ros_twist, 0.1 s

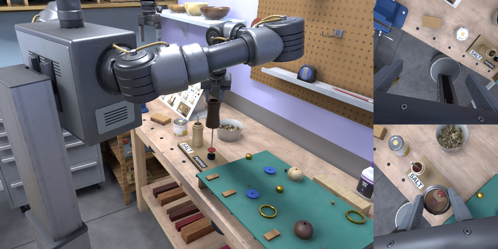R 515 -138 306, 32 27 -91, 65 -76 0, 44. L 554 290 468, 0 0 -100, 0 -100 0, 110. Base. Camera -319 -783 725, 65 61 -45, 69 -72 1

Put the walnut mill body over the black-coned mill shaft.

right_twist: {linear: {x: 0.000, y: -0.001, z: -0.196}, angular: {x: 0.00, y: 0.00, z: 0.00}}
right_gripper: {position: 0.034}
left_twist: {linear: {x: 0.000, y: 0.000, z: 0.000}, angular: {x: 0.00, y: 0.00, z: 0.00}}
left_gripper: {position: 0.110}
cmd_vel: {linear: {x: 0.000, y: 0.000}, angular: {z: 0.00}}
